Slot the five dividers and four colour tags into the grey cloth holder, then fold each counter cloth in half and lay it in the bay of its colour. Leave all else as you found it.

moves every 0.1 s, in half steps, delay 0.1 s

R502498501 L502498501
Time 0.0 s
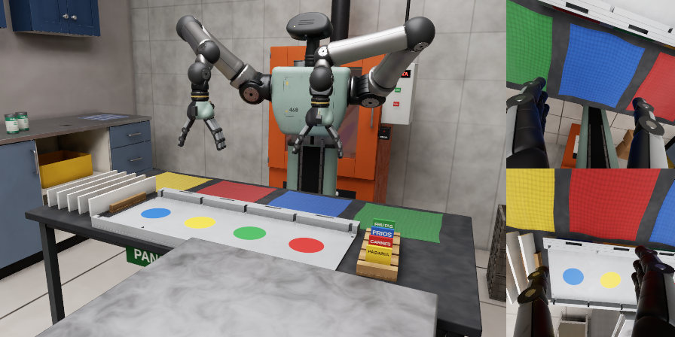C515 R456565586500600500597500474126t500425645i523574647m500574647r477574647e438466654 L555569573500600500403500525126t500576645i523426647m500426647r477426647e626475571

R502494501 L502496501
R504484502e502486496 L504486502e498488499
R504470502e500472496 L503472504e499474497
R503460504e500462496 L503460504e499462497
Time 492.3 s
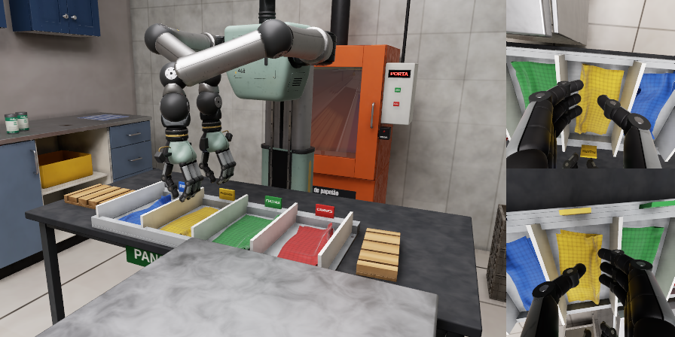C515 R472584549507600496590492457020t500484645i523520647m500522647r477520647e422479600 L454585507504600498410505543024t500519645i523480647m500478646r477480646e515483529

R498498504
hold
hold
hold
Rt500490500m500496501
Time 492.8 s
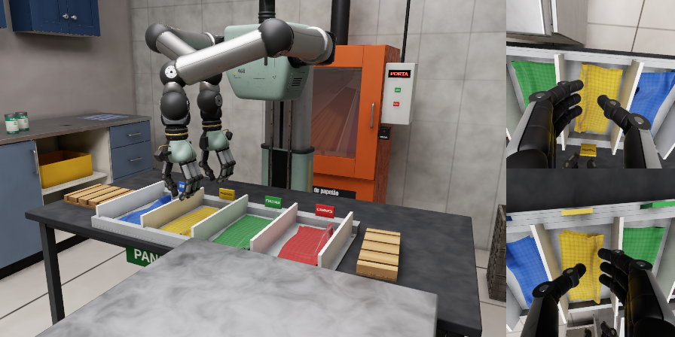C515 R472584549507600496590493456020t500484645i523520647m500522647r477520647e423478600 L453585507504600498410504543024t500519645i523480647m500478646r477480646e515482529

hold
Rt500490501m500495501
Rt500489500m500494499
Rt500492500m500493499
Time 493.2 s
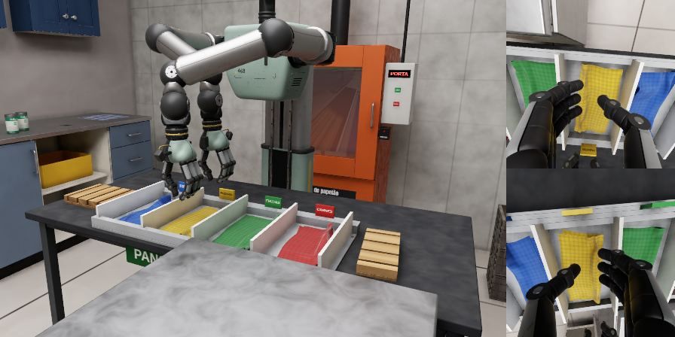C515 R472584549507600496590493457026t500474645i523520647m500518648r477520647e423478600 L454585507504600498410504543024t500519645i523480647m500478646r477480646e515482529

Rm500493499
hold
hold
hold
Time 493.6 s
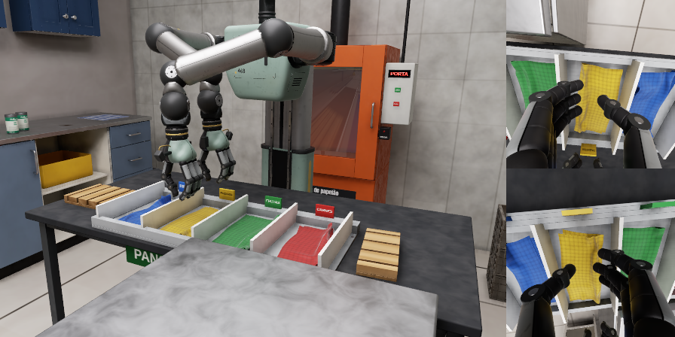C515 R472584549507600496590493457025t500468645i523520647m500510647r477520647e423478600 L454585507504600498410504543024t500519645i523480647m500478646r477480646e515482529

Lt500509500m500504501
hold
Lt500510500m500504501
Lt500508500m500505501
Lm500505500
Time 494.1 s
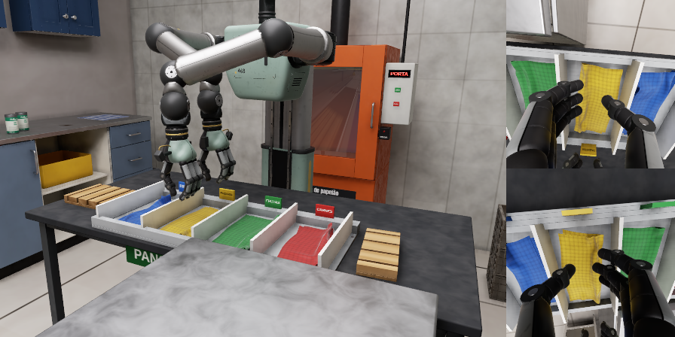C515 R472584549507600496590493457025t500467645i523520647m500510647r477520647e423478600 L454585507504600498410504543029t500527645i523480647m500481647r477480646e515482529

Lm500506499
Lm500507499
Lm500505499
hold
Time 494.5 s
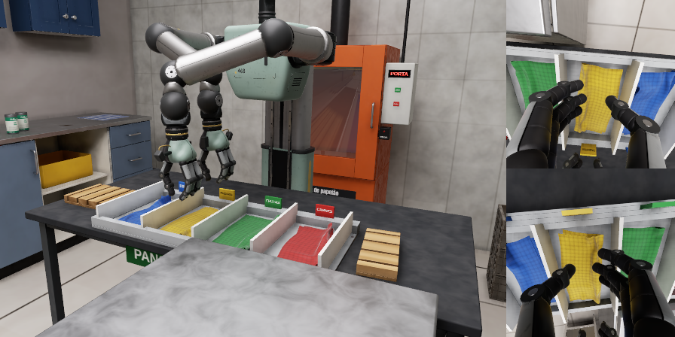C515 R472584549507600496590493457025t500467645i523520647m500510647r477520647e423478600 L454585507504600498410504543027t500532645i523480647m500487647r477480646e515482529

hold
B500499500
B501491500
B502476500
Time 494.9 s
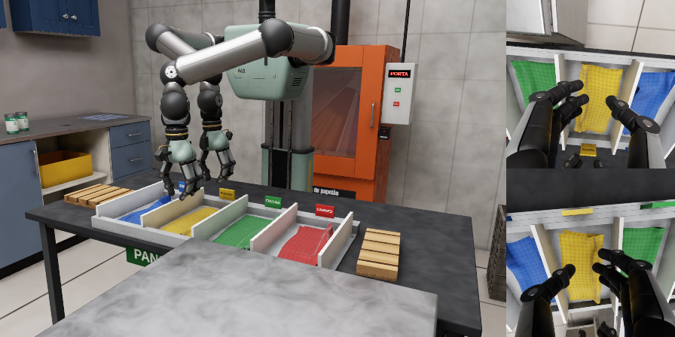C515 R472584549506600497590493456025t500467645i523520647m500510647r477520647e423478600 L453585507504600498410504543025t500533645i523480647m500490647r477480646e515482529

B503461500
B504452500
B505448500
B504453500
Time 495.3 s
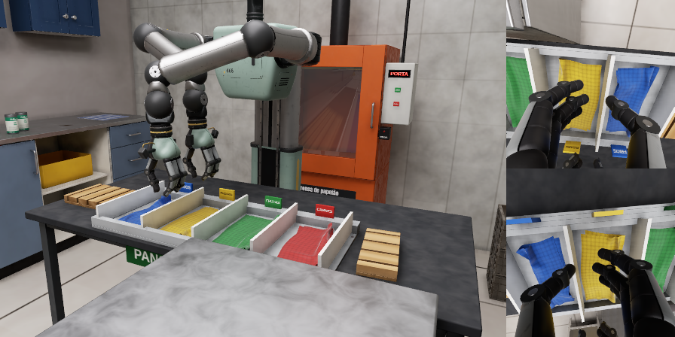C515 R457584559507600496590492457025t500467645i523520647m500510647r477520647e409478608 L438585517504600498410504543025t500533645i523480647m500490647r477480646e502482537

B503464500
B502480500
L514498494501500503500
hold
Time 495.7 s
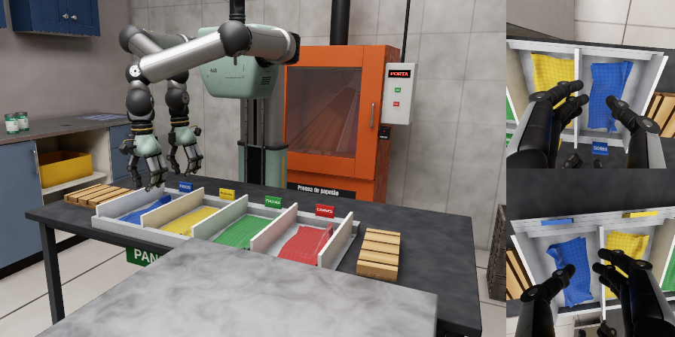C515 R444584566507600496590492457025t500467645i523520647m500510647r477520647e397478616 L426585524504600498410505543025t500533645i523480647m500490647r477480646e489482545

hold
hold
hold
hold
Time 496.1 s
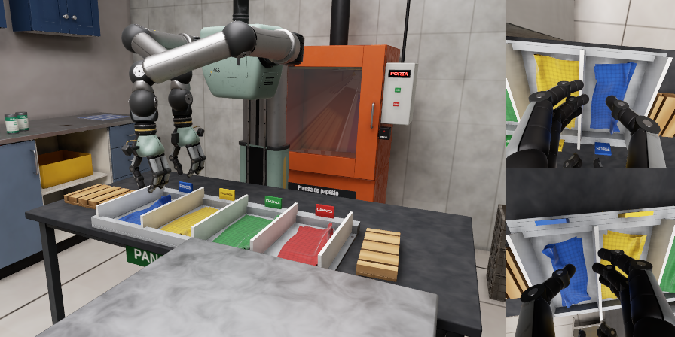C515 R446584565506600497590493457025t500467645i523520647m500510647r477520647e397478616 L428585523503600498410504543025t500533645i523480647m500490647r477480646e489482545

hold
hold
hold
hold
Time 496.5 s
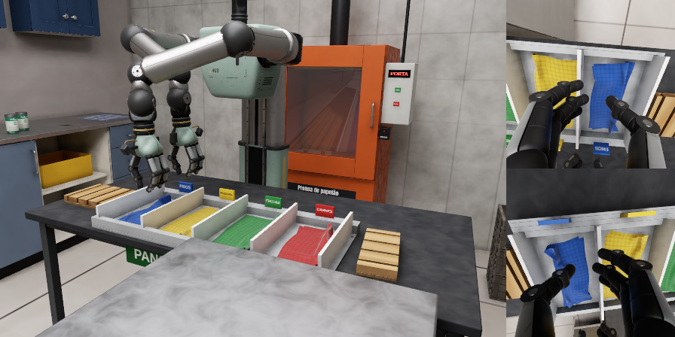C515 R446584565507600496590493456025t500467645i523520647m500510647r477520647e397478616 L427585523504600498410504543025t500533645i523480647m500490647r477480646e489482545

R492502503 L494502504
R484506506501500503500 L486506506501500503500
R475512506502500505500 L477512507502500505500
R470516503504500506500 L472516507504500506500
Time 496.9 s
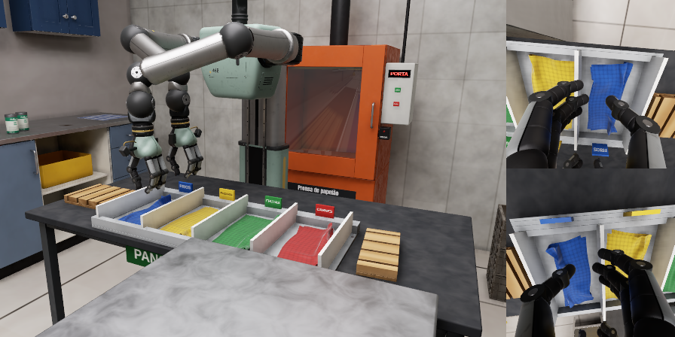C515 R444585566505600497590494457025t500467645i523520647m500510647r477520647e396478617 L425586524502600499410503543025t500533645i523480647m500490647r477480646e488483546

R467518504504500506500 L470518508504500506500
R467518504504500506500 L469516505502500505500
R467518504503500508500 L468518507502500505500
R469516505503498508500 L470518508502500505500
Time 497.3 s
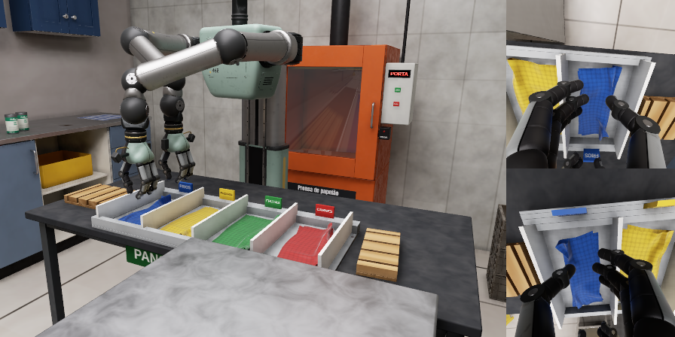C515 R436589566500600500590500456025t500467645i523520647m500510647r477520647e396480616 L418591524498600501410498543025t500533645i523480647m500490647r477480646e484487548

R469518505504498506500 L471518508504500506500
R471522506502500505500 L474520507504500506500
R475526506502500505500 L478524505502500505500
R480528506502500505500 L481530507500500504500
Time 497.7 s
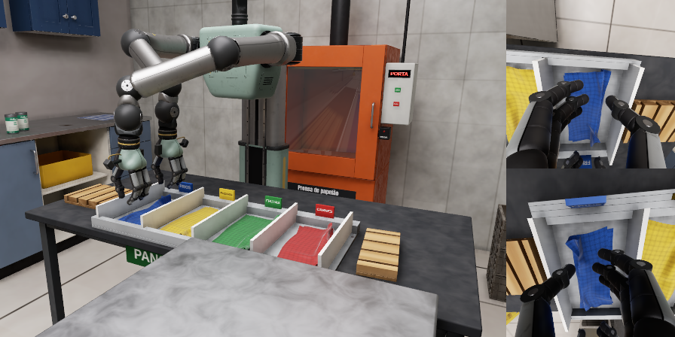C515 R429594566496600502590505457025t500467645i523520647m500510647r477520647e397482616 L412595525494600504410493543025t500533645i523480647m500490647r477480646e479492552

R488532506 L488532506
R493534505501500503500 L494532508499500502500
R496528505 L497524507
R498518504 L499518506
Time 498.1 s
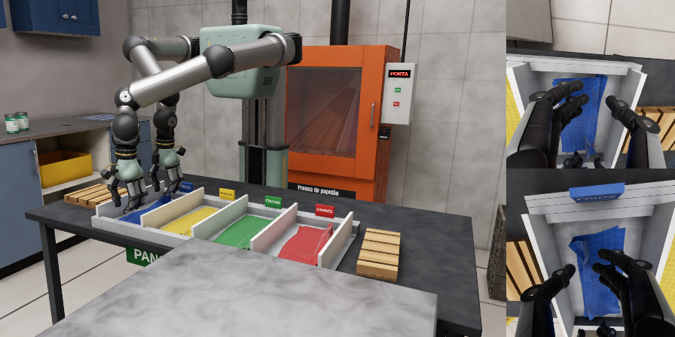C515 R426601567493600503590507457025t500467645i523520647m500510647r477520647e398487615 L409603526493600504410492543025t500533645i523480647m500490647r477480646e475498556

R498510504499500502500 L500508504
hold
R501498503 L503498504
hold
hold
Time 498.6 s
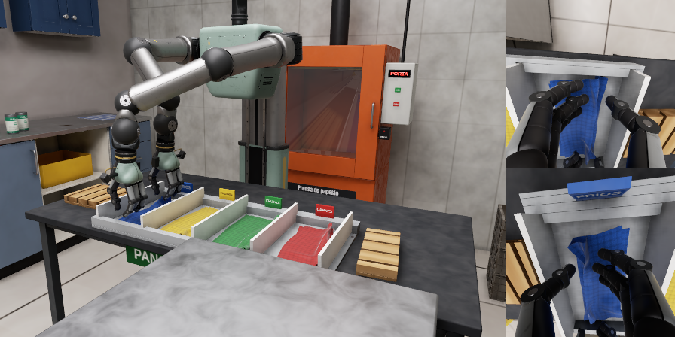C515 R426603567493600503590508457025t500467645i523520647m500510647r477520647e399489615 L409605526492600504410492543025t500533645i523480647m500490647r477480646e474500557

R501504503e507502495 L503504504
R499512502e508506497 L505512504
R499514502 L504516506
R500514500 L502514505
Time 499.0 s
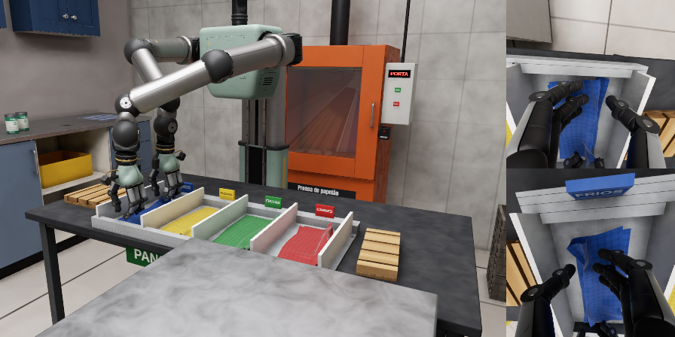C515 R426605567493600503590508457025t500467645i523520647m500510647r477520647e399489615 L409607526492600504410492543025t500533645i523480647m500490647r477480646e473501558

R499514502 L504514506
R498514504 L505514503
R497514501 L505516504
R497512501 L504514506
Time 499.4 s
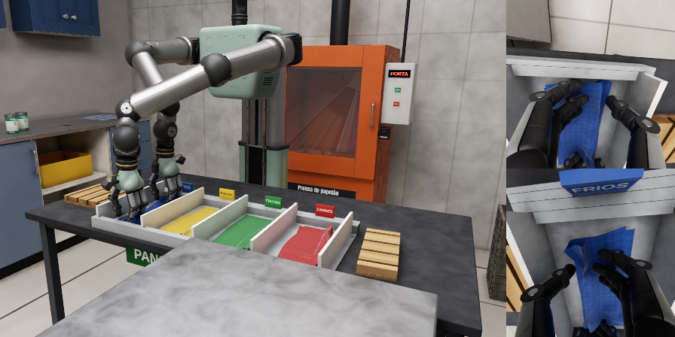C515 R426608567493600503590508457025t500467645i523520647m500510647r477520647e400492615 L409611526493600504410492543025t500533645i523480647m500490647r477480646e472504559

R499506502e499518502
Re499512502 L503500504
hold
L505498504
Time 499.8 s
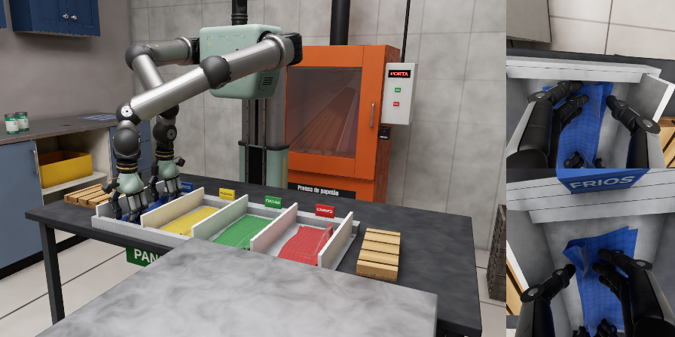C515 R425610566493600503590508457025t500467645i523520647m500510647r477520647e400494615 L409612527492600504410492543025t500533645i523480647m500490647r477480646e471505561

hold
hold
Lt500491500m500504499
Lt500491501
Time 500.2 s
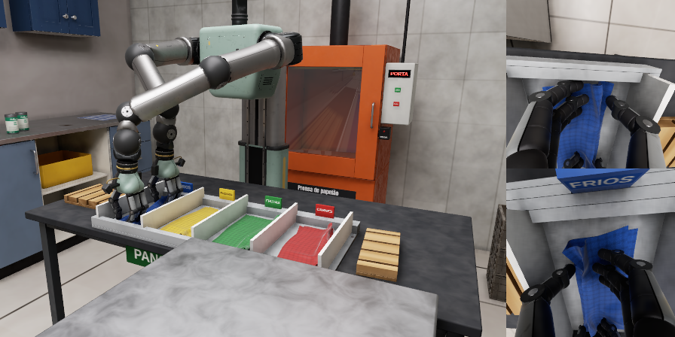C515 R425610566493600503590508457025t500467645i523520647m500510647r477520647e400494615 L409612527492600504410492543025t500532645i523480647m500490647r477480646e472505561

Lt500491501
Lt500491500
Lt500490499
Lt500489499
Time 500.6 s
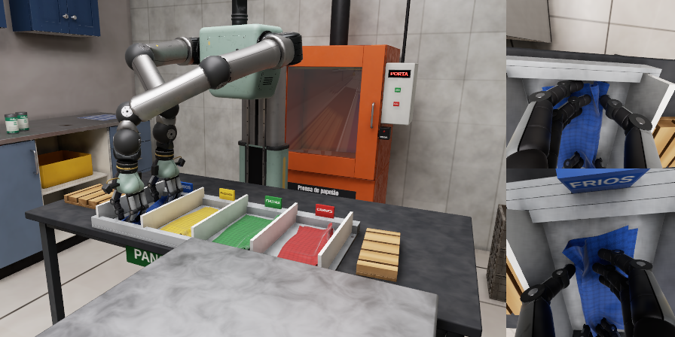C515 R425610566493600503590508457025t500467645i523520647m500510647r477520647e400494615 L409612527492600504410492543011t500522646i523480647m500494646r477480646e471505561

R501500503 Lt500489498
Lt500489498
hold
hold
